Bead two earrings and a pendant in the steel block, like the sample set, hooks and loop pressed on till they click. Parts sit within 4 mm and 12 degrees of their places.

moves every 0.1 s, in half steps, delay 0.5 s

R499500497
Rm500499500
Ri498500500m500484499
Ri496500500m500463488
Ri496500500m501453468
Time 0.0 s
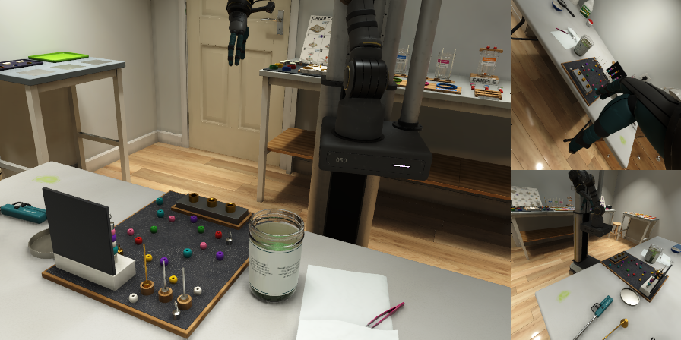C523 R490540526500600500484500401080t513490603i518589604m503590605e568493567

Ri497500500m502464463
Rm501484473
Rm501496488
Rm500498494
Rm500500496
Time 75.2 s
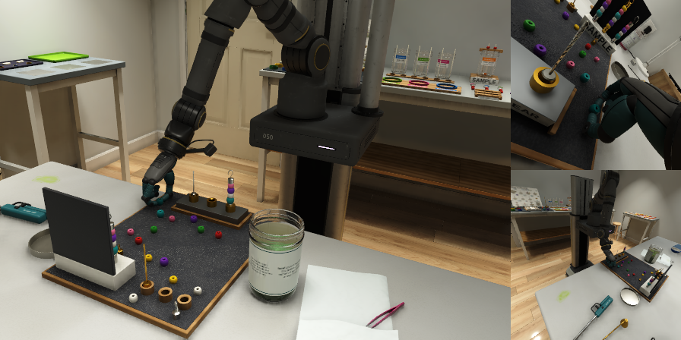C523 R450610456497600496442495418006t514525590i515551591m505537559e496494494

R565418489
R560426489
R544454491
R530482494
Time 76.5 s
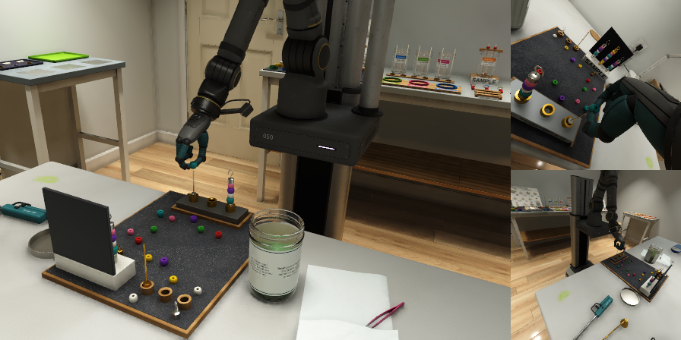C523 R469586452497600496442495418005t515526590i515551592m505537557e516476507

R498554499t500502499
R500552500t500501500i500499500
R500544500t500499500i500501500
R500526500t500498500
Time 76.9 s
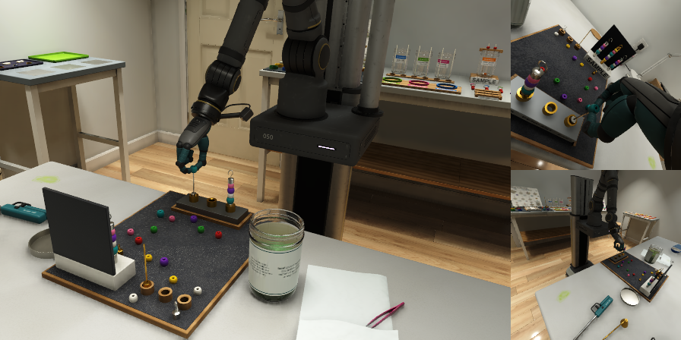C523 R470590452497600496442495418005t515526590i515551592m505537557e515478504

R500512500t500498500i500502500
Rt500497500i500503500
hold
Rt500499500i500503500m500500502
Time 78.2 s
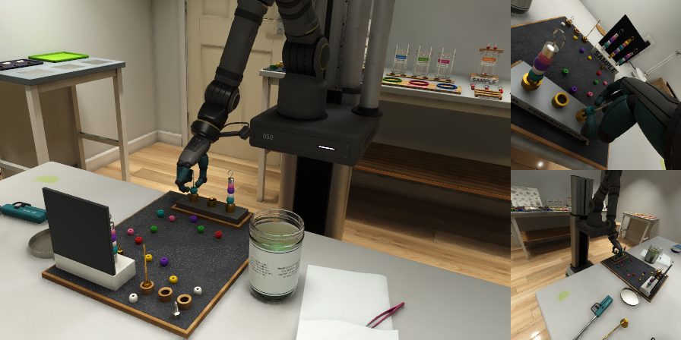C523 R470596452497600496446495416011t515523591i515556592m505537561e512480501

R520522377500466500500
R518520376498466499500
R518518376498468499500
R519518374498468499500
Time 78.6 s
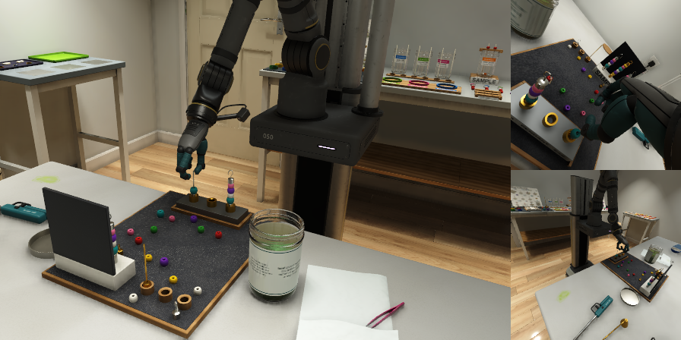C523 R471589441498600495463495407011t515523591i515556592m505537562e509481502

R521520375500466500500
R522522378500466500500
R520522381500466500500
R519522389499470502500
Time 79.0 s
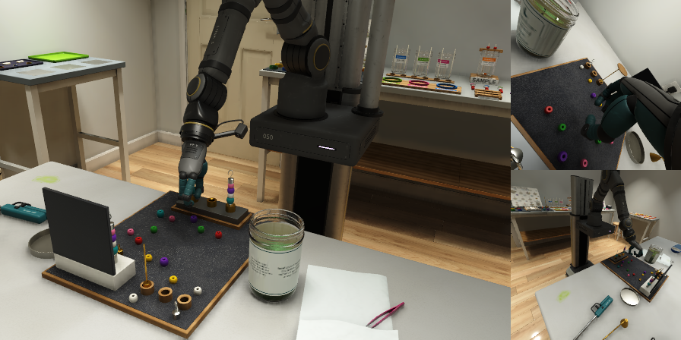C523 R475593419499600495483495402011t515523591i515556592m505537562e500491494

R515524416499476502500
R512526447499484502500
R505520476
hold
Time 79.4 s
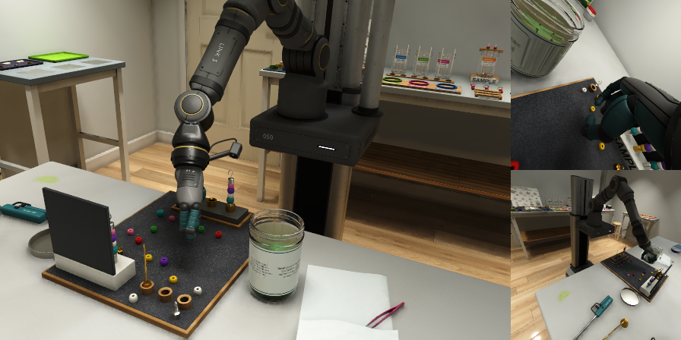C523 R478596397501600495503495400011t515523591i515556592m505537562e506505478

hold
hold
R500514500
R500528500
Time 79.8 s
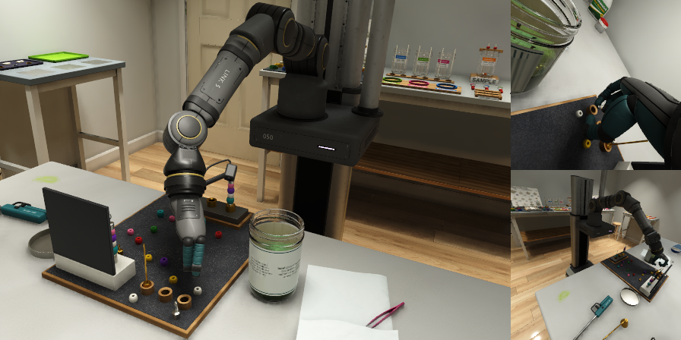C523 R481601383501600496516496401011t515523591i515556592m505537562e507519471

R500538500
R498538499t500503500i500497500
R500534500t500505500i500495500
R500528500i500495500
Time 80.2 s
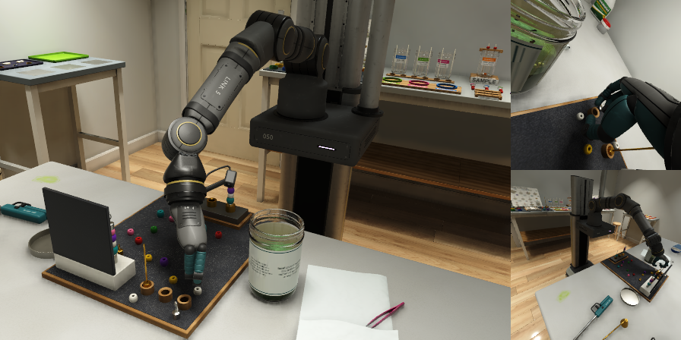C523 R481602383501600495517495402011t515523591i515556592m505537562e507520471

R499518502i500495500
hold
Rt500501500
Rt500498499i500498499
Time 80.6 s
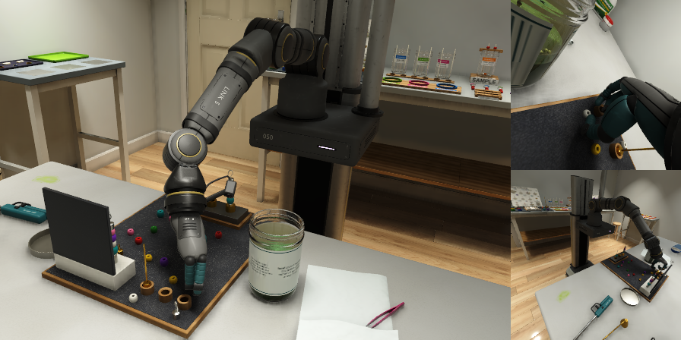C523 R481608382500600495517495402009t515524591i515555592m505537562e506525470

Rt500499499m500500498
R499500504t500501499i501497499m500500497
R498486512500504500500
R494470526500510500500m500500498
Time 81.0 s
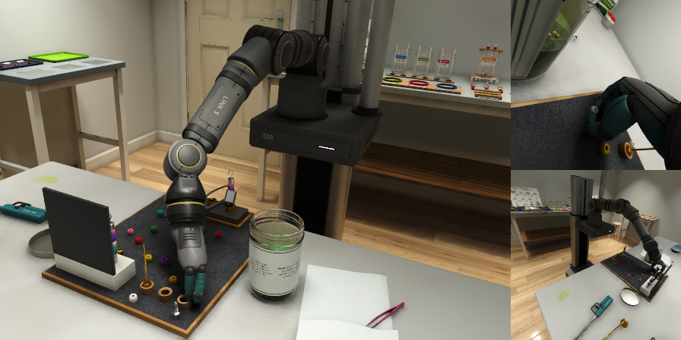C523 R481611382501600495517495402003t515527590i515550592m505536562e506527470

R488458558498516499500m500500498e483408534
R484454590499520497500i500498499e472388556
R482454613501524498500e465384574
R481454621502524501500
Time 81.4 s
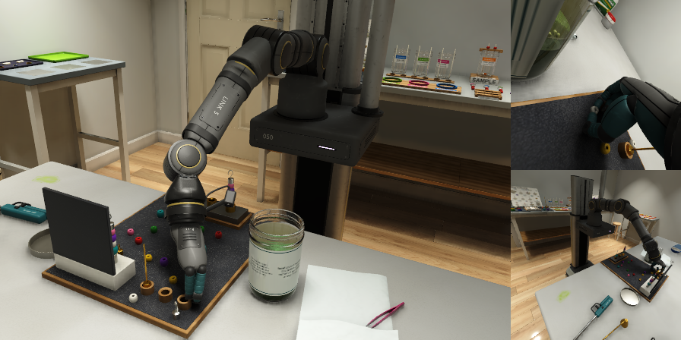C523 R481611383501600495517495402003t515527590i515549591m505537560e506526470

R482456624502524501500
R481458626502524501500
R481458626503526499500
R481458626503526499500
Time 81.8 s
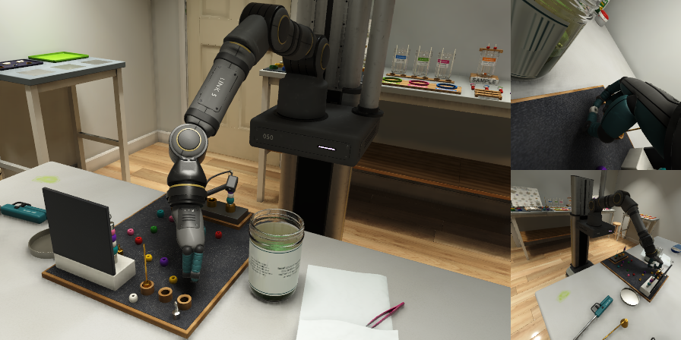C523 R479604393501600494507494400003t515527590i516549592m505537558e502508478

R479458625501526498500
R479460625500524500500
R479460621500524500500
R480464612500524500500
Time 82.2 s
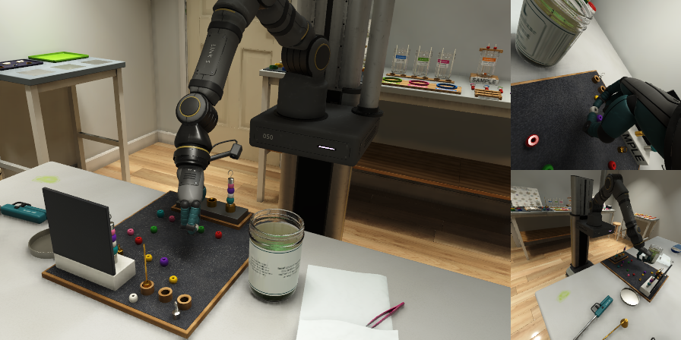C523 R476596415499600494491494401003t515527590i516549591m505537558e496493496

R484482586501520498500
R489500556501514498500
R494510528
hold
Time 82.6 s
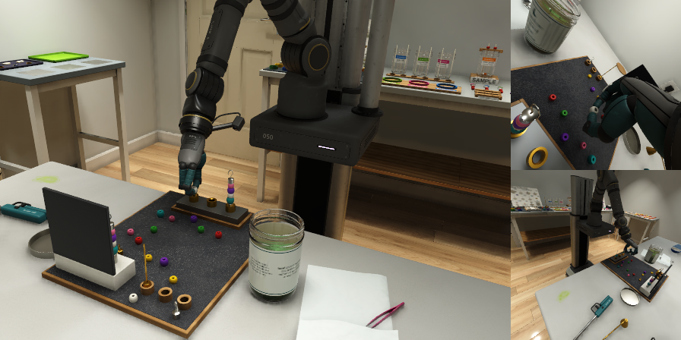C523 R472589437498600495476494403003t515527590i516549591m505537558e503481509

hold
hold
R501508498
R501518498
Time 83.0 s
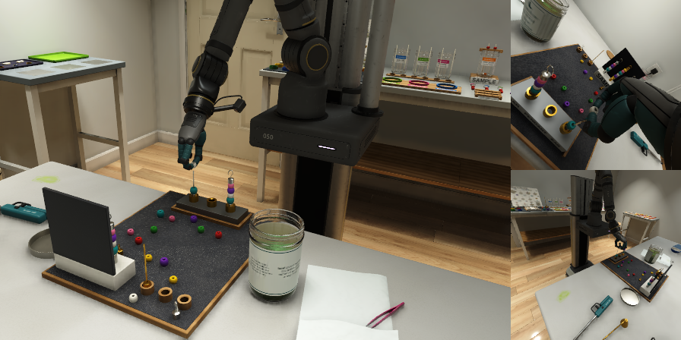C523 R470586451498600495466495406003t515527590i516549591m505537558e507477514

R501534498
R500544500t501502500
R499548502t500501500i500499500
R499544502t500499500i500501500
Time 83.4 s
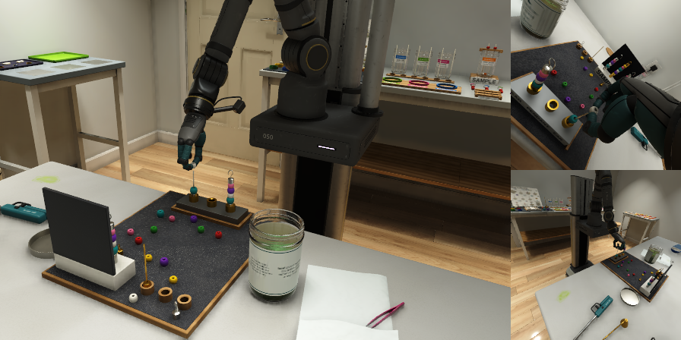C523 R470587452498600495465495406003t515527590i516549591m505537558e507477513

R498530499t500498500i500502500
Rt500498500i500502500
Rt500497500i500503500
Ri499504500m500500501
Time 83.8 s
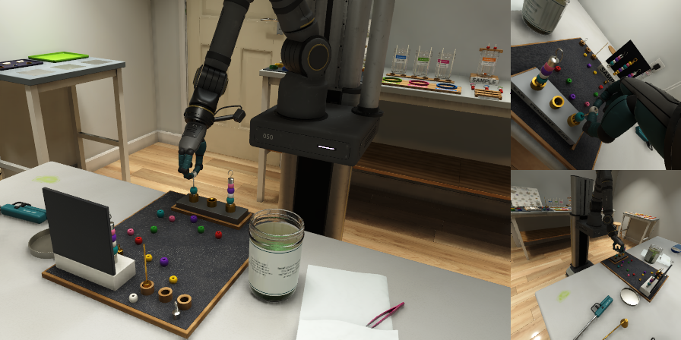C523 R470594452499600495465495406003t515527590i515549592m505537558e503481509

Rt500499500m500500503
R500498500500498500500m500500504
R500488500500486500500i500501500
R501476498500470500500
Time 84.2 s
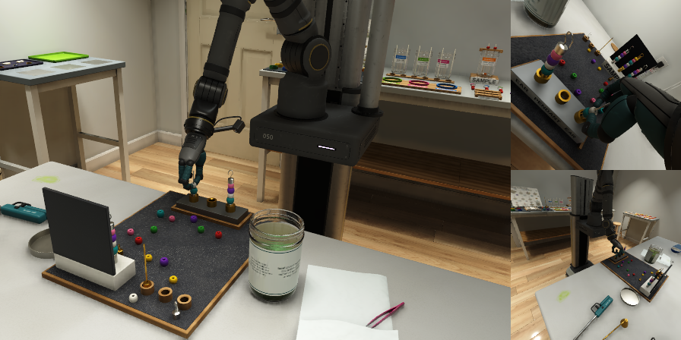C523 R470597452498600495465495406006t515524590i515551592m505537558e502483506

R499462497499454502500m500500501e493492534
R498454499499440502500i500501500e500492522
R499454497500430500500t499498501i499503500
R500460494501420498500
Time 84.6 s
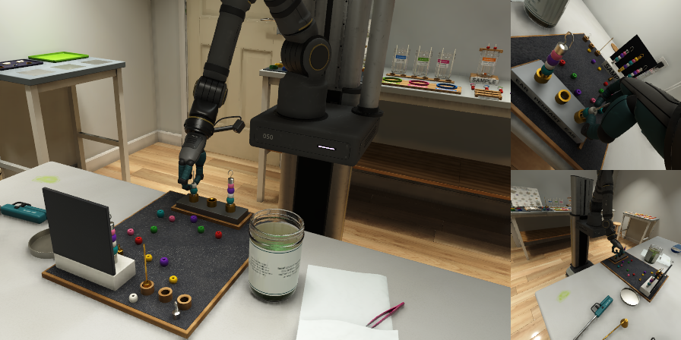C523 R470597452498600495467495406009t515524590i515554592m505536561e501483507

R505480482503416499500t500498500
R506504468503414499500
R508526456502414501500
R509536450500412500500
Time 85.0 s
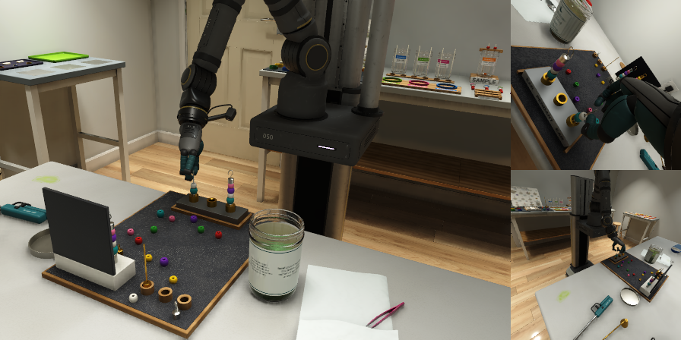C523 R470589451499600494500494400010t515523590i515556592m505536562e501481512

R508540452500416500500
R506544457500422500500
R504548467500442500500
R504550478
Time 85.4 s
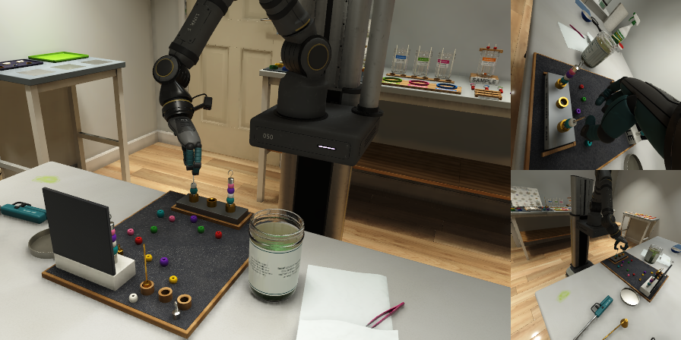C523 R471588447503600495549495413013t514522590i514558592m505536562e495487505

R502540488e485536488
hold
hold
hold
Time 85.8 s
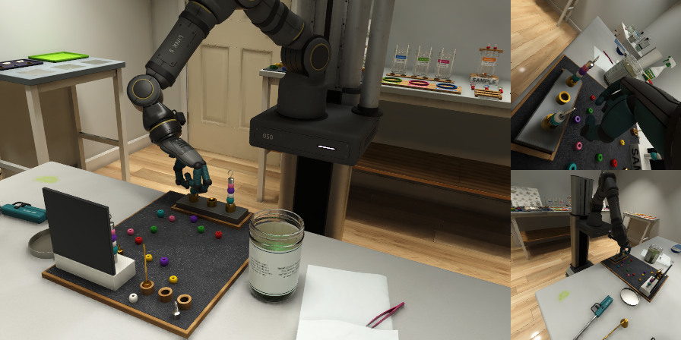C523 R472596439505600497584495446013t515522590i514558592m505536562e489501494

R499502502500500500500
R499514502
R499528502
R498536499
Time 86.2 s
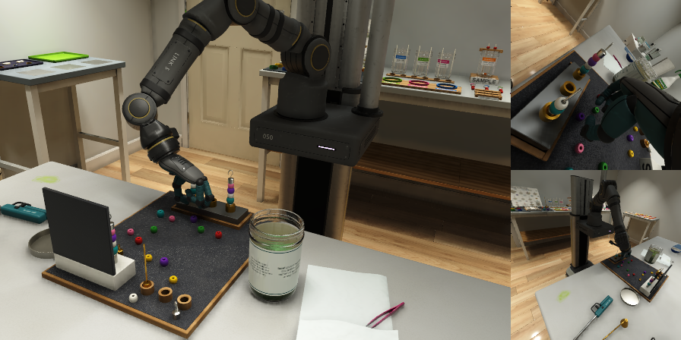C523 R472601437505600497586494450013t515522590i514558592m505536562e487506493

R500538500t500503500i500497500
R500534500t500505500i501495500
R500528500i501495500
R500518500i501495500
Ri500496500
